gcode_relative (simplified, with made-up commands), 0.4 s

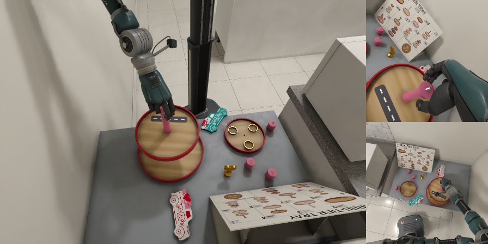R 390 -469 1068, 0 0 -100, 100 -2 0, 45, tips 15 17 125, 24 76 125, 6 76 125, -10 41 66, -22 39 60. Base. Camera 791 -610 1579, -51 27 -81, 50 87 -3

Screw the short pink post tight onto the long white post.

G91 G1 X-0.2 Y-1.1 Z-0.1 A0.0 B-0.3 C13.0 S44.9
